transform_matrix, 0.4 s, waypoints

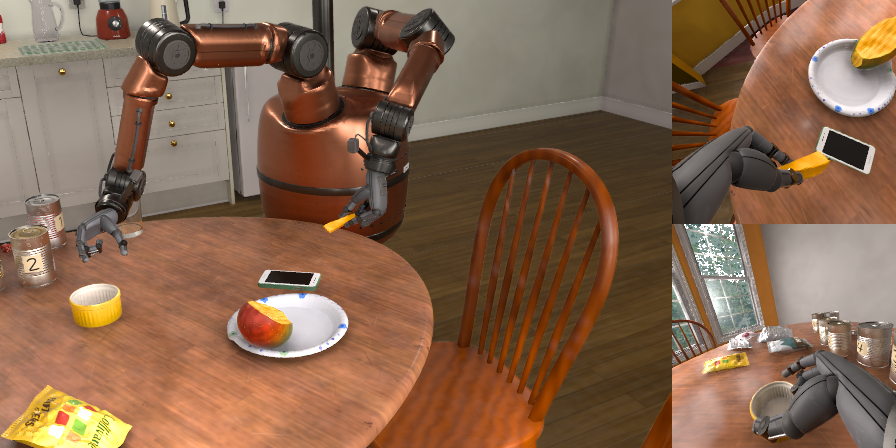R -15 -724 104, 81 -33 -49, -34 -94 9, 41, tips 12 3 104, 12 76 105, 5 37 62, -8 34 55. L 297 -366 120, -71 -28 -65, -69 10 71, 1, tips 12 -29 106, 13 -48 107, 5 -36 61, -8 -34 54. Camera 1051 -1456 665, -54 75 -39, 82 58 -2
right matrix: 0.485 -0.336 0.808 -0.015 -0.093 -0.938 -0.334 -0.724 0.870 0.087 -0.486 0.104; gripper: 0.041; thumb: 0.012 0.003 0.104; index: 0.012 0.076 0.105; middle: 0.005 0.037 0.062; ring: -0.008 0.034 0.055
left matrix: 0.138 -0.692 -0.708 0.297 -0.954 0.100 -0.283 -0.366 0.267 0.715 -0.646 0.120; gripper: 0.001; thumb: 0.012 -0.029 0.106; index: 0.013 -0.048 0.107; middle: 0.005 -0.036 0.061; ring: -0.008 -0.034 0.054

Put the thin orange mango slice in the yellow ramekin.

right matrix: 0.425 -0.460 0.780 -0.043 -0.236 -0.888 -0.395 -0.745 0.874 -0.016 -0.486 0.073; ring: -0.008 0.034 0.056
left matrix: 0.138 -0.692 -0.709 0.298 -0.954 0.100 -0.283 -0.366 0.267 0.715 -0.646 0.120; gripper: 0.000; thumb: 0.012 -0.038 0.104; index: 0.014 -0.041 0.105
